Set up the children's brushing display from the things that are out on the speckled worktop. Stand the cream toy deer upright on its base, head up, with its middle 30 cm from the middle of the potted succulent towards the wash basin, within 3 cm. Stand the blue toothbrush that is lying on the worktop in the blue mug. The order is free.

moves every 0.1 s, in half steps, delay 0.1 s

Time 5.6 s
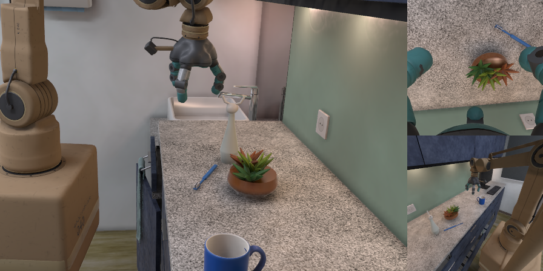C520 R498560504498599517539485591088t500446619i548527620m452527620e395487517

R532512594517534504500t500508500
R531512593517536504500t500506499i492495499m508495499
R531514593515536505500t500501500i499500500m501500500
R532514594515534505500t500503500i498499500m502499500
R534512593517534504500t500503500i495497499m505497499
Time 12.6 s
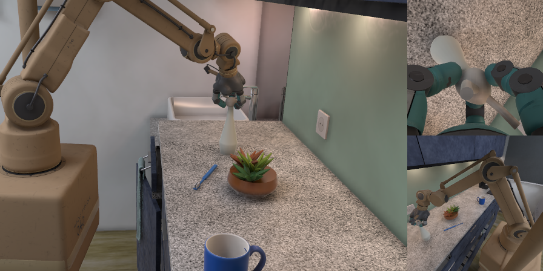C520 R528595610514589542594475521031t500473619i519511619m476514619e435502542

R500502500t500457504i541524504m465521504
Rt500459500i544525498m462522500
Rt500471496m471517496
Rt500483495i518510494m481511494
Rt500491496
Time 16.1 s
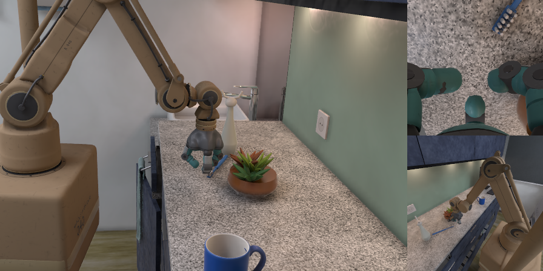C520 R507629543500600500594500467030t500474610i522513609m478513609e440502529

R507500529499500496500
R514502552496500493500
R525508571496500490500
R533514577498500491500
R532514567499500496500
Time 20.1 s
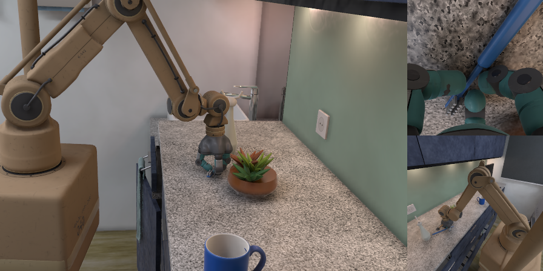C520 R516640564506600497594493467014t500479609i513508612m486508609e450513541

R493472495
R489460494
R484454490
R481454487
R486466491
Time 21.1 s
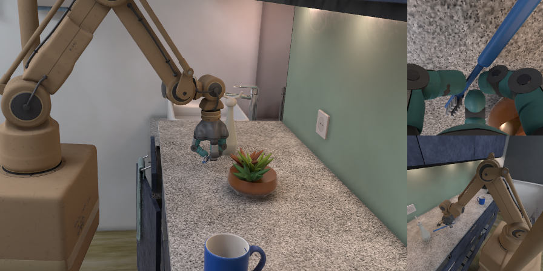C520 R512628562506600497594493467014t500479609i513508612m486508609e440504537

R475484469
R460472445
R449464427
R450460416
R458460407
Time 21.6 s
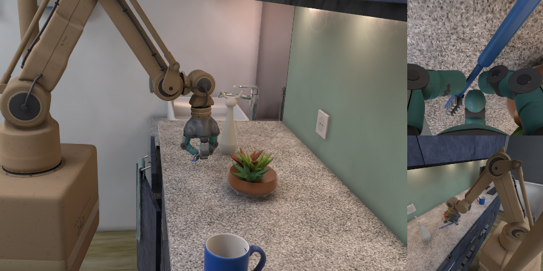C520 R502620546506600498594493467014t500479609i513508612m486508609e429496529

R467458401497502500500
R477458401493504504500
R487458400484506506500
R495460398474510510500
R500460397468514512500
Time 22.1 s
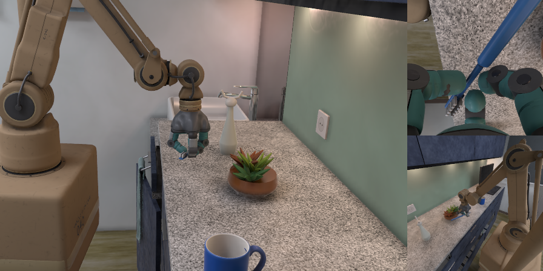C520 R496609519502599487593493463014t500479609i513508612m486508609e417491520

R505460397467516513500
R508460397465516515500
R512460399465514515500
R515460399464514513500
R514462397464516513500
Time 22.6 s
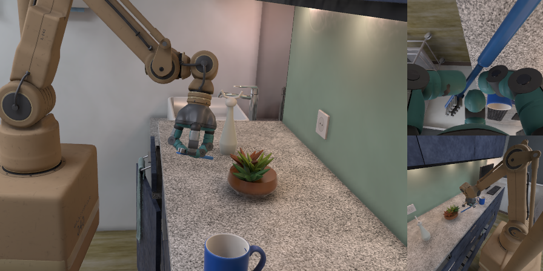C520 R498599494488592462588493454014t500479609i513508612m486508609e418491518

R515462396464516513500
R515460396465514515500
R514460397465514515500
R514462397464514513500
R517462398464514513500
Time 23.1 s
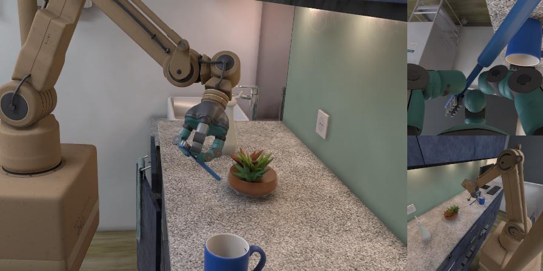C520 R501589466470573439583488445014t500479609i513508612m486508609e427495513

R517462398464514513500
R515462396464514513500
R515462396465514515500
R514466395467514513500
R512476396470512511500
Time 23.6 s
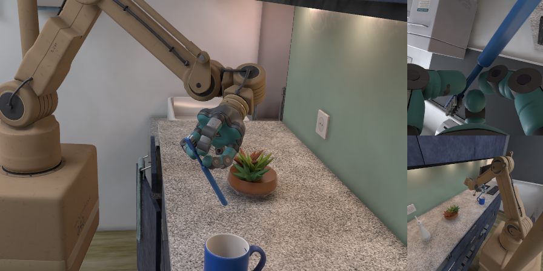C520 R504579438453547425577480439014t500479609i513508612m486508609e439502505

R509490404478508508500
R505508421488504505500i495497495
R502516448
R501510477
hold
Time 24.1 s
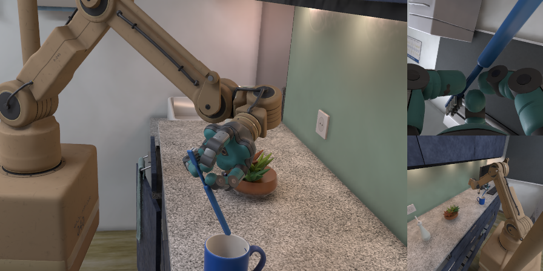C520 R506579418447535423575476438014t500479609i513507611m486508609e447511495

hold
hold
R505528503
R509556508497500500500
R515576508496500501500
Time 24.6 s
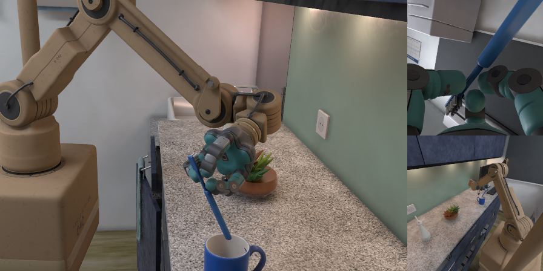C520 R506583418447535423575476438014t500479609i513507611m486508609e449512495

R514582509496500501500
R511578509
R509570508498500501500
R508552506
R505536503
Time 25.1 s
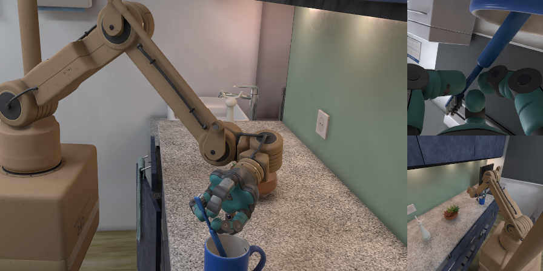C520 R510603420447531421575475439014t500479609i513507611m486508609e459525492

R501518502
hold
R500498500
hold
hold
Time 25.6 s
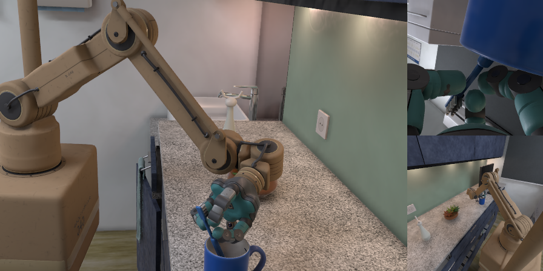C520 R510606421447531421575475439014t500479609i513507611m486508609e461528492

R500498500499500498500
Rt500502499i498498498m501499499
R500498503t500499500i499500500m501500500
Ri501500500m499501499
R501498502
R505494506t500499500i501500500m498501499
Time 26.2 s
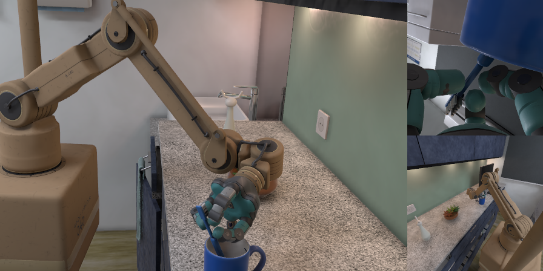C520 R510606421447531421575474439016t500477609i514508612m486508609e461528492

R508486512i501501499m497501499
R513474521t500495500i506503497m494504500
R519462531t500490499i513507498m491505501
R526450541t500488501i514508499m488507502
R534436550t500488504i514508502m488507504
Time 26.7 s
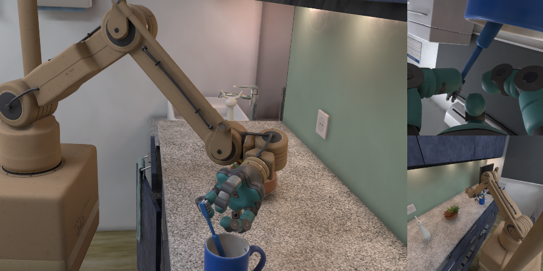C520 R514601425447531421575474439026t500472609i518510610m481511608e461526495

R535434552t500489507i512507505m487507506
R528444544t500489509i512507507m488507508
R518464530t500489506i511507508m489506507
R508484512t500489504i511506506m489507506
R501496502t500490501i510506503m490506503
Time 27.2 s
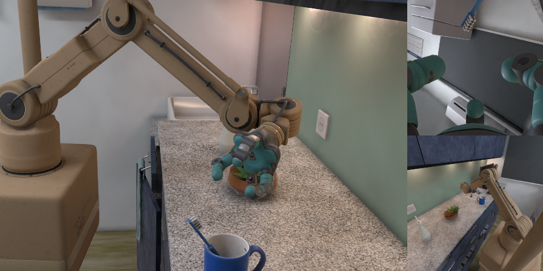C520 R521586437447532421575474439065t500455618i536521616m464521616e459521502

Rt500494501
Rt500498500i504502500
hold
Rt500501500
hold
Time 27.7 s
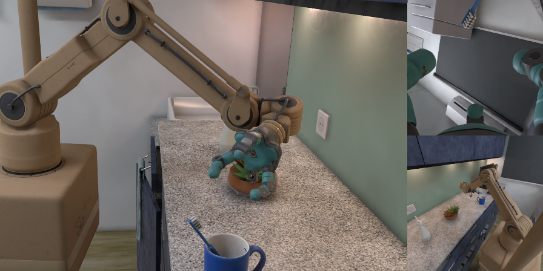C520 R522586437447531421575474439085t500446619i546526619m455526619e459521502

hold
hold
hold
hold
hold
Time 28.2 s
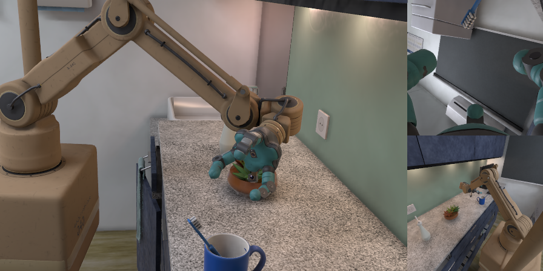C520 R522586437447531421575474439085t500447620i546526619m454526619e459521502

done
